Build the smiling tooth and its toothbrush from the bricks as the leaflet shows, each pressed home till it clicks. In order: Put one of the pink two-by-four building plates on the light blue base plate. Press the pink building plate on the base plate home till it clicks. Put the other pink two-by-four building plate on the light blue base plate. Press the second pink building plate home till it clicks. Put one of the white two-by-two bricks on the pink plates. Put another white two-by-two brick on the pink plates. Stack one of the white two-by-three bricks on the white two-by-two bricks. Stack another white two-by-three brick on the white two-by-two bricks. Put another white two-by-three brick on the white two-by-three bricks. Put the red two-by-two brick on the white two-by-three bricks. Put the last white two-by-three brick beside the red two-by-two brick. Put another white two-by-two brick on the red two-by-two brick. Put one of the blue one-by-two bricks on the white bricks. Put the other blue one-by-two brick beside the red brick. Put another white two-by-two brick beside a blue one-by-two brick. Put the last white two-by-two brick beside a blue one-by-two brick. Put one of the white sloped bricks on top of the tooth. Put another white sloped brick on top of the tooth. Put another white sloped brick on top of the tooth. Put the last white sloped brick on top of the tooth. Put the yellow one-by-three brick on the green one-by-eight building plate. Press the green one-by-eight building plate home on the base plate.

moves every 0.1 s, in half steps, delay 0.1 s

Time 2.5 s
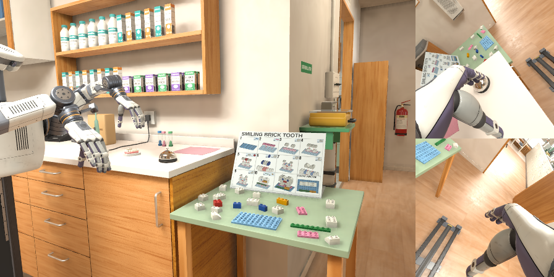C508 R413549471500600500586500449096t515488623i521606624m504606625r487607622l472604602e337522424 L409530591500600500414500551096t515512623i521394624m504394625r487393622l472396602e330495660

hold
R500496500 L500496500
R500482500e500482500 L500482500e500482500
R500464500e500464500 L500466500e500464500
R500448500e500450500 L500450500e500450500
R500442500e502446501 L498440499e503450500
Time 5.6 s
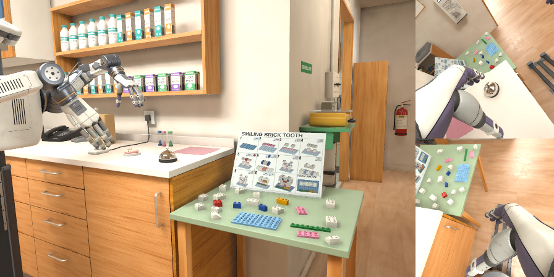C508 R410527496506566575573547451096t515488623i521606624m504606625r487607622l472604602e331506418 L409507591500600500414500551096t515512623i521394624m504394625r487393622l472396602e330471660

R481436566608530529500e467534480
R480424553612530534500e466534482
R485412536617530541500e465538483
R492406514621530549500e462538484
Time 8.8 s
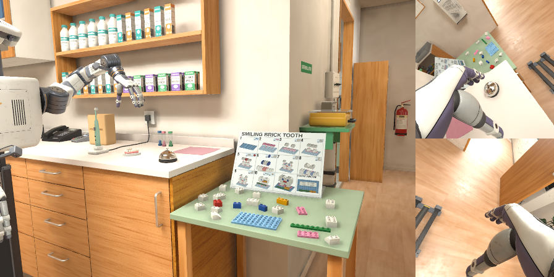C508 R369577424500600500576500435096t515488623i521606624m504606625r487607622l472604602e274540408 L409507591500600500414500551096t515512623i521394624m504394625r487393622l472396602e330471660

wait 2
Ri499500500m500491500r500498500
Ri497500500m500470494r500475500l501490505
Ri495500500m501447474r501445484l504460505
Ri495500500m502448453r502440459l507437484
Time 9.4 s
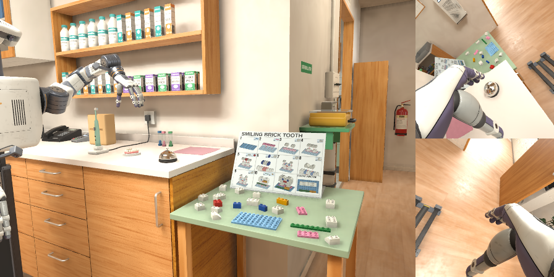C508 R369577424500600500576500435096t515488623i520606624m504595625r487601622l472603603e274540408 L409507591500600500414500551096t515512623i521394624m504394625r487393622l472396602e330471660

Rm502468456r502460446l506447458
Rr501485460l503474456
Rr501498482l501496471
hold
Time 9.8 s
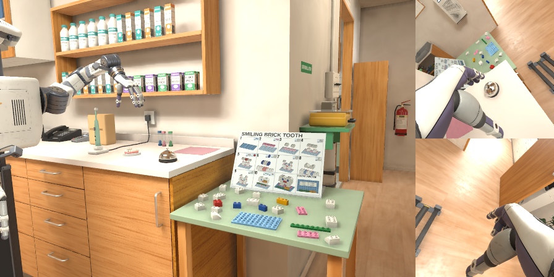C508 R369577424500600500576500435072t515488623i515605624m506544577r489540571l479538571e274540408 L409507591500600500414500551096t515512623i521394624m504394625r487393622l472396602e330471660

Rm500500499r500500498
Rr500500499l500500498 B502500503
B506500508
B511500513
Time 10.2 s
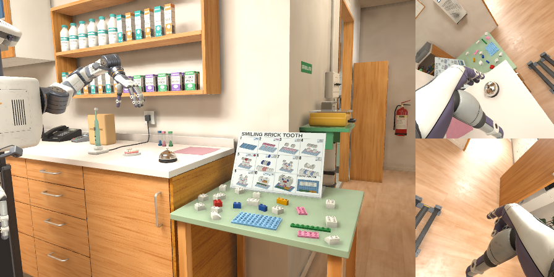C508 R370577424500600500576500435072t515488623i515605624m506544574r490540566l479539561e274540408 L409507591500600500414500550096t515512623i521394624m504394625r487393622l472396602e330471660

B516500519
B521500525
B526499531
B530499535
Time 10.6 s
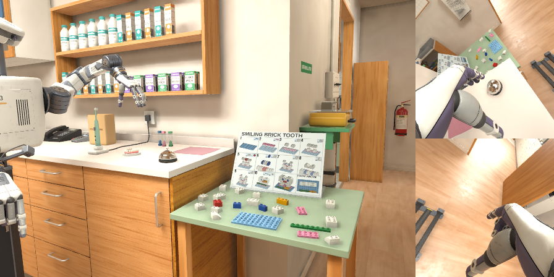C508 R381577426500600500579500439072t515488623i515605624m506544574r490540566l478539560e287540404 L412507594500600500411500546096t515512623i521394624m504394625r487393622l472396602e329471659

B535498540
B540496545
B544494549
B549492553
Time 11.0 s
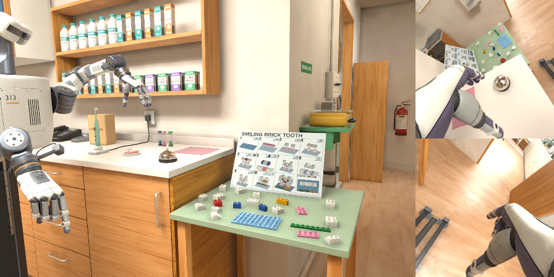C508 R405577429500600500586500449072t515488623i515605624m506544574r490540566l478539560e314540397 L417507600500600500407500536096t515512623i521394624m504394625r487393622l472396602e327471655

B553490557
B557487561
B561483564
B563478567
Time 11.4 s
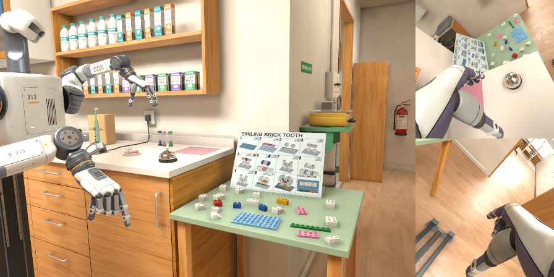C508 R440577435500600500593500463072t515488623i515605624m506544574r490540566l478539560e355540389 L423507606500600500402500520096t515512623i521394624m504394625r487393622l472396602e326471646

B566474570
B567471572
B567467572
B566462573
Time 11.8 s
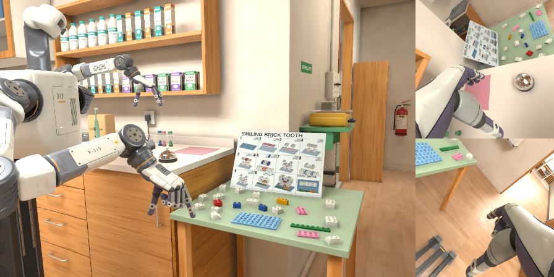C508 R479577445500600500598500483072t515488623i515605624m506544574r490540566l478539560e405540382 L429507608500600500400500500096t515512623i521394624m504394625r487393622l472396602e326471629

B565458574
B563454574
B560451574
B556449572
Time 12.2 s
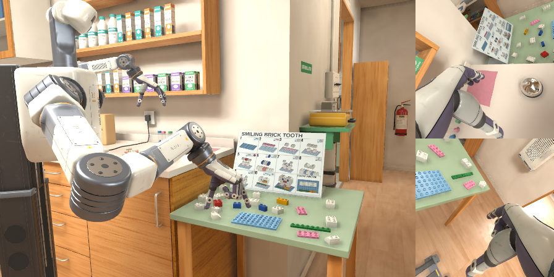C508 R517577457500600500600500504072t515488623i515605624m506544574r490540566l478539560e458540381 L433507607500600500402500479096t515512623i521394624m504394625r487393622l472396602e328471604

B552448571
B547447570
B543446569
B538447566
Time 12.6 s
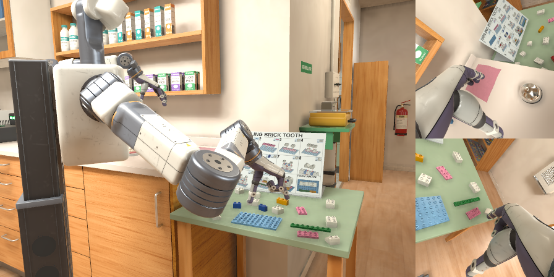C508 R548577471500600500597500524072t515488623i515605624m506544574r490540566l478539560e505540384 L435507600500600500409500459096t515512623i521394624m504394625r487393622l472396602e332471575

B534449562
B529451559
B525453556
B521456552
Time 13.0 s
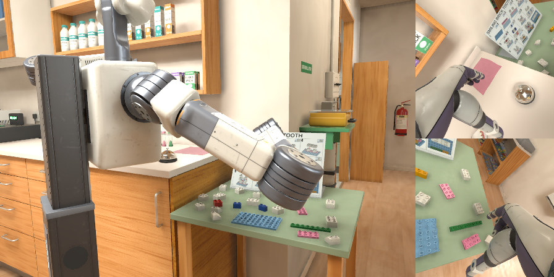C508 R568577484500600500591500542072t515488623i515605624m506544574r490540566l478539560e543540390 L434507590500600500418500443096t515512623i521394624m504394625r487393622l472396602e337471547

B517460547
B513465543
B511469538
B508474533
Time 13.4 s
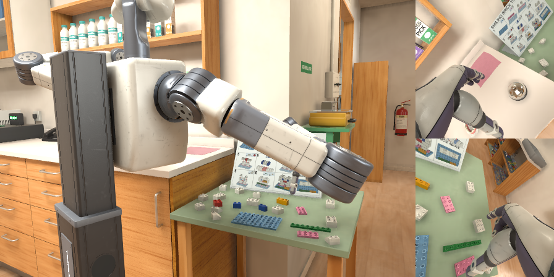C508 R580577494500600500584500554072t515488623i515605624m506544574r490540566l478539560e568540398 L432507580500600500427500432096t515512623i521394624m504394625r487393622l472396602e342471524

B506477528
B505482522
B504486516
B502492511
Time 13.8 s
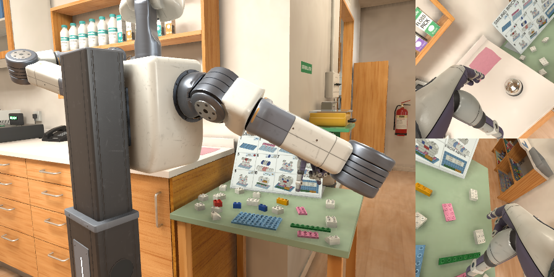C508 R584577500500600500579500561072t515488623i515605624m506544574r490540566l478539560e580540403 L430507573500600500433500426096t515512623i521394624m504394625r487393622l472396602e345471510

B500496505
hold
hold
hold
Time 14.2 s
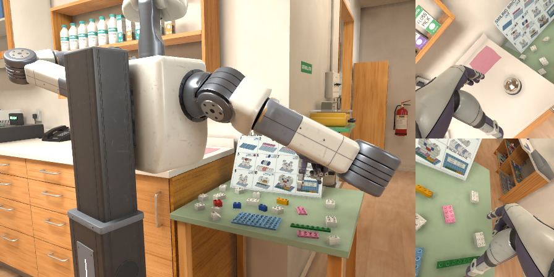C508 R585577501500600500578500562072t515488623i515605624m506544574r490540566l478539560e583540404 L429507571500600500434500425096t515512623i521394624m504394625r487393622l472396602e346471507

hold
hold
hold
hold
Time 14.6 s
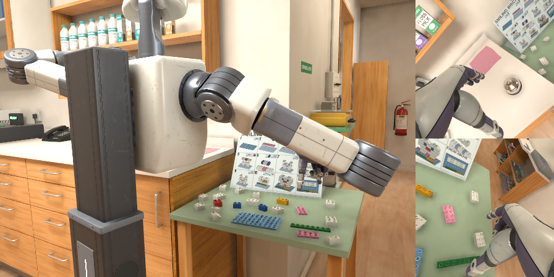C508 R585577501500600500578500562072t515488623i515605624m506544574r490540566l478539560e583540404 L429507572500600500434500425096t515512623i521394624m504394625r487393622l472396602e346471507

L502500501
L506502505500502500500
L514504508499506502500e501510528
L522508511500512503500e502520547
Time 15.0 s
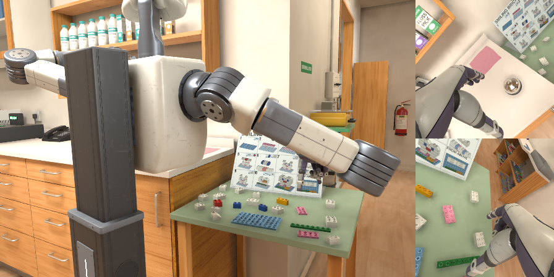C508 R585577501500600500578500562072t515488623i515605624m506544574r490540566l478539560e583540404 L430507572500600500434500425096t515512623i521394624m504394625r487393622l472396602e346471508

L532510514500516503500e506528565
L541512519500518503500e511534578
L550516520500520503500e518540592
L557516521500522503500e527548601
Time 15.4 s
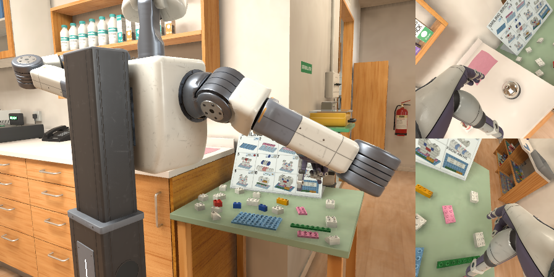C508 R585577501500600500578500562072t515488623i515605624m506544574r490540566l478539560e583540404 L435509574498600500427499432096t515512623i521394624m504394625r487393622l472396602e347476519

L564518521500522503500e534552604
L568518519500522500500e544560604
L572518517500522500500e548562599
L570516513500520497500e557562591
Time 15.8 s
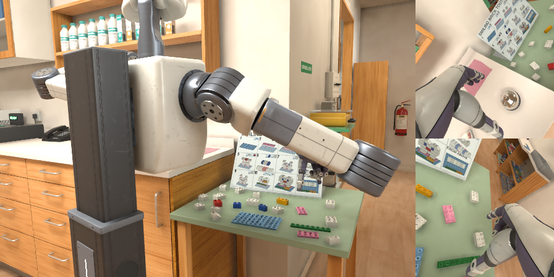C508 R585577501500600500578500562072t515488623i515605624m506544574r490540566l478539560e583540404 L447512578497600501418498443096t515512623i521394624m504394625r487393622l472396602e353486539

L568516509500518497500e560560580
L565514507500516497500
L558512503500514497500
L550510500500512497500
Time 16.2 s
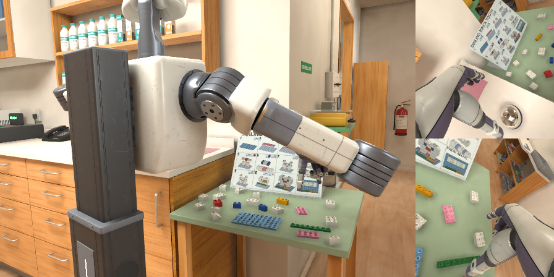C508 R585577501500600500578500562072t515488623i515605624m506544574r490540566l478539560e583540404 L460515580498600500411499454096t515512623i521394624m504394625r487393622l472396602e364498555

L538508499500508497500
L527504498500506497500
L513502500
L503500500500502500500
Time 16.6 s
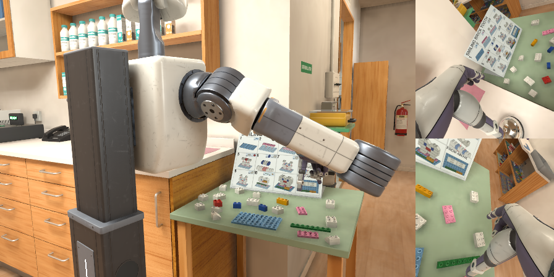C508 R585577501500600500578500562072t515488623i515605624m506544574r490540566l478539560e583540404 L468517581500600500409500459096t515512623i521394624m504394625r487393622l472396602e372504562

hold
hold
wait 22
R501502508500506500500t500509502i500485502
R500506517500514500500t500512501i500483498
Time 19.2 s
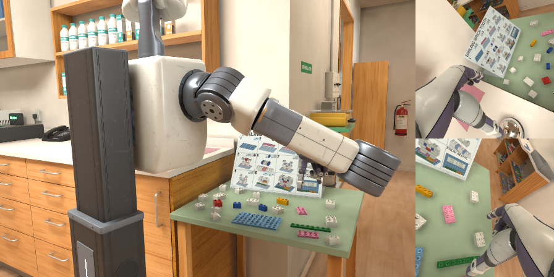C508 R585577501500600500578500562072t515488623i515605624m506544574r490540566l478539560e583540404 L469517580500600500408500460096t515512623i521394624m504394625r487393622l472396602e372504562

R501510528500524500500t500511501i500484496
R501514536500530500500t500510498i500488486
R502520544500536500500t500510493i501489485
R501526551500542500500t500512486i501491488
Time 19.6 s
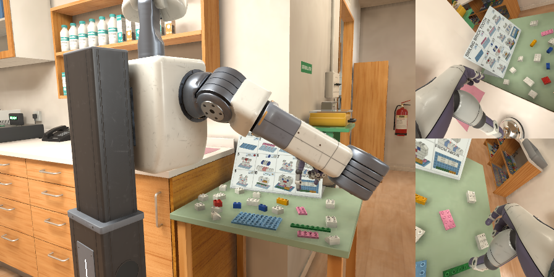C508 R585579507500600500587500549046t515503624i515582616m506544574r490540566l478539560e582544412 L469517580500600500408500460096t515512623i521394624m504394625r487393622l472396602e372504562

R502534557500548500500t501511484i501497494
R501542561498552499500t501508491i500501499
R502552564498552499500t500507498i501493498m500500498r500501499l501501498
R501560561500550497500t500502498i500499500m500499500r500501500l501500500
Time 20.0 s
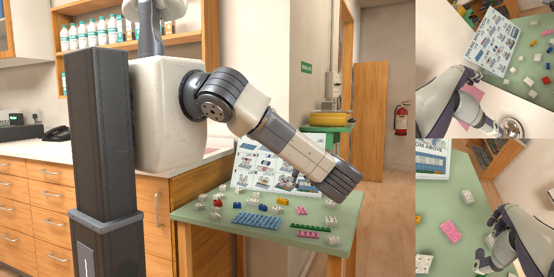C508 R586586517499600500598501519030t516516609i516577608m506544574r490540566l478539560e577552429 L469517580500600500408500460096t515512623i521394624m504394625r487393622l472396602e373504562

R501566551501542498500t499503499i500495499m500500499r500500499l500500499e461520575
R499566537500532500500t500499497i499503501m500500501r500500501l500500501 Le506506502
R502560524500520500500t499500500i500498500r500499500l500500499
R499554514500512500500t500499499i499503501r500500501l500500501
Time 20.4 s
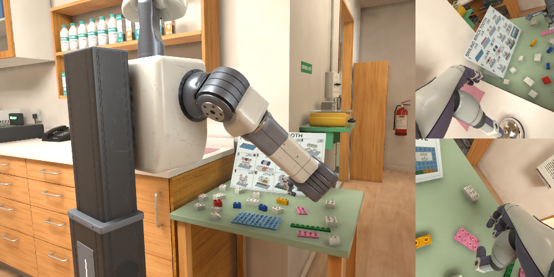C508 R586598527499600500600500493026t516518607i516574607m506544574r490540566l479539559e569556445 L469517581500600500408500460096t515512623i521394624m504394625r487393622l472396602e373505562

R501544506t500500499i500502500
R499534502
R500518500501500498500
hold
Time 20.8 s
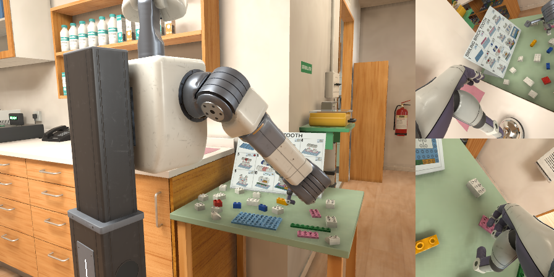C508 R586606528500600500599500489027t516518606i516576607m506544574r490540566l478539560e565559447 L469517580500600500408500460096t515512623i521394624m504394625r487393622l472396602e373505562

hold
hold
R510488493500502500500
R525478484
R545478471500504500500
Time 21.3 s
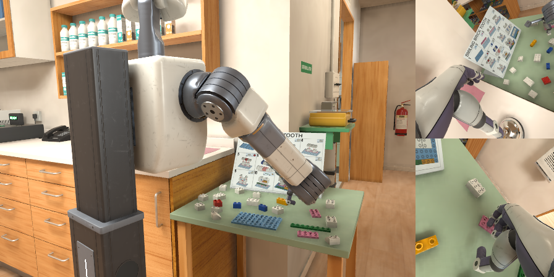C508 R587605527500600500599500488027t516518606i516576607m506544574r490540566l478539560e565559447 L468517581500600500408500460096t515512623i521394624m504394625r487393622l472396602e373505562

R555492464500504500500
R550512467500504500500
R531526479
R512524491500502500500
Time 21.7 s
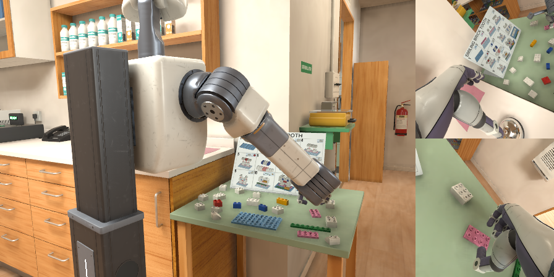C508 R596605521500600500599500486027t516518606i516576607m506544574r490540566l478539560e569557442 L469517580500600500408500460096t515512623i521394624m504394625r487393622l472396602e373505562

hold
R502500501
hold
hold
R500512500
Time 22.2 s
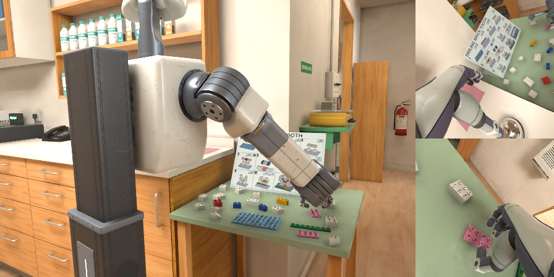C508 R597607521500600500599500485027t516518606i516576607m506544574r490540566l478539560e569558441 L469517580500600500408500460096t515512623i521394624m504394625r487393622l472396602e373505562

R500522500
R500530500e499502502
R500528500
R500528500
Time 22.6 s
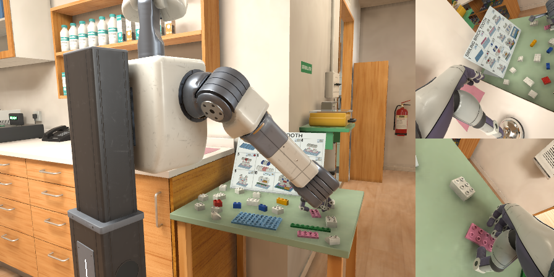C508 R597611521500600500599500485027t516518606i516576607m506544574r490540566l478539560e568559441 L469517580500600500408500460096t515512623i521394624m504394625r487393622l472396602e373505562

R500526500
hold
R500514500499500502500
Ri500500501
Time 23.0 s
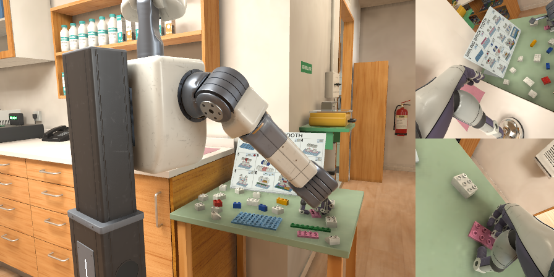C508 R597613521501600501599499485027t515518606i516576607m506544574r490540566l478539560e567559441 L468517580500600500408500460096t515512623i521394624m504394625r487393622l472396602e373505562

hold
Rt502499501
R501510498t502504500i501496501
R498504499i500496501
R498502499t501505500i500496501
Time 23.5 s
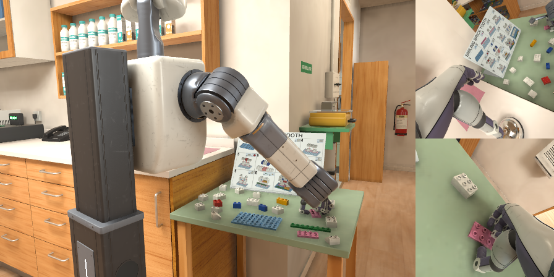C508 R597613521500600500599500485025t516519606i517575607m506544574r490540566l478539560e568559441 L468517580500600500408500460096t515512623i521394624m504394625r487393622l472396602e373505562

Ri500496501
Ri501496501 L500500500
Rt500498500i501495500
Rt500495500i501495500
